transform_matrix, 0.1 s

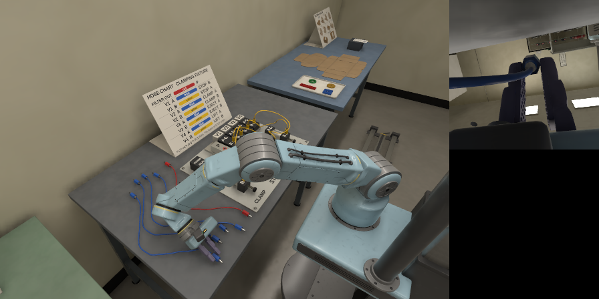R 355 421 35, -84 1 -55, -2 -100 1, 14. Base. Camera 111 682 747, 46 -61 -64, -81 -59 -1
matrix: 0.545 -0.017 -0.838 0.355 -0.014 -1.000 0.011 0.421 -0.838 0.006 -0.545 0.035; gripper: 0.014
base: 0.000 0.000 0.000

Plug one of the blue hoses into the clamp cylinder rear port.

matrix: 0.623 -0.054 -0.780 0.356 -0.040 -0.999 0.037 0.411 -0.781 0.008 -0.625 0.085; gripper: 0.000
